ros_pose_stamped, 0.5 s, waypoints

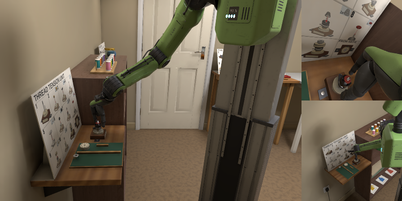R 305 -516 73, 0 -3 -100, -4 -100 3, 35, tips 15 3 125, 16 62 128, 6 43 74, -10 40 66. Base. Camera 849 271 516, -72 -61 -34, -66 75 4
pose: {position: {x: 0.3047, y: -0.5158, z: 0.0734}, orientation: {x: 1.000, y: -0.018, z: -0.002, w: 0.013}}
gripper: {position: 0.0351}
thumb: {thumb_x: 0.0154, thumb_y: 0.0028, thumb_z: 0.1246}
index: {index_x: 0.0156, index_y: 0.0625, index_z: 0.1279}
middle: {middle_x: 0.0065, middle_y: 0.0434, middle_z: 0.0742}
ring: {ring_x: -0.0098, ring_y: 0.0399, ring_z: 0.0658}
base: {forward: 0.0000, left: 0.0000, turn_left: 0.000}

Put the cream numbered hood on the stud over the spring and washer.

pose: {position: {x: 0.3280, y: -0.5016, z: 0.1043}, orientation: {x: 0.997, y: 0.079, z: -0.007, w: 0.023}}
gripper: {position: 0.0301}
thumb: {thumb_x: 0.0154, thumb_y: 0.0171, thumb_z: 0.1241}
index: {index_x: 0.0151, index_y: 0.0797, index_z: 0.1260}
middle: {middle_x: 0.0057, middle_y: 0.0434, middle_z: 0.0740}
ring: {ring_x: -0.0098, ring_y: 0.0400, ring_z: 0.0652}
base: {forward: -0.0001, left: 0.0000, turn_left: 0.000}
